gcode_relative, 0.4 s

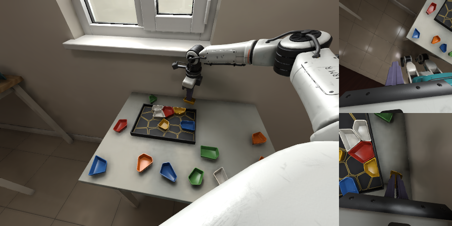R 585 -396 54, 13 -9 -99, 57 -80 15, 6. L 326 297 321, 0 0 -100, 0 -100 0, 0. Base. Head -28 46. Camera 141 -38 515, 62 -33 -72, -47 -88 0

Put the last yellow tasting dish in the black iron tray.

T1 G91 G1 X-37.9 Y53.2 Z13.3 A0.2 B0.6 C4.7 S9.1
T2 G91 G1 X0.0 Y0.0 Z0.0 A0.0 B0.0 C0.0 S0.3
